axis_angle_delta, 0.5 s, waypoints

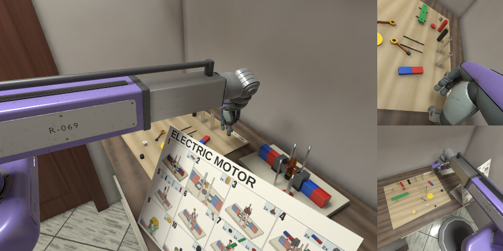R 728 81 108, -5 -15 -99, 38 91 -15, 30, tips 15 25 122, 24 70 123, 6 70 123, -9 32 79, -18 32 70. Base. Camera 282 -422 584, 41 72 -57, 86 -51 -3

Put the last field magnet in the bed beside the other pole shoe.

position: -4.8 8.2 -3.7; rotation: -0.06 -0.02 1.00 41.6; gripper: 3.0; thumb: 0.0 0.0 0.0; index: 0.0 0.0 0.0; middle: 0.0 0.0 0.0; ring: 0.0 0.0 -0.1; little: 0.0 0.1 0.0
base: 0.0 0.0 0.0
